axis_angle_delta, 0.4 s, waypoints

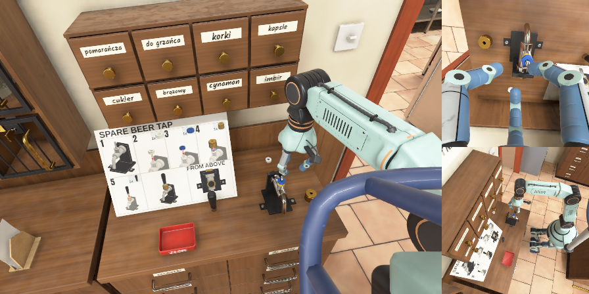R 462 25 196, 1 -1 -100, 58 81 0, 41, tips 0 -28 147, 25 14 147, -25 14 146. Base. Camera 66 345 746, 69 -20 -69, -33 -94 -6

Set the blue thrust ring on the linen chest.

position: 0.5 2.3 -4.6; rotation: 0.14 0.04 -0.99 4.3; gripper: 4.0; thumb: 0.0 0.1 0.0; index: 0.0 0.0 0.0; middle: 0.1 -0.1 0.0
base: 0.0 0.0 0.0
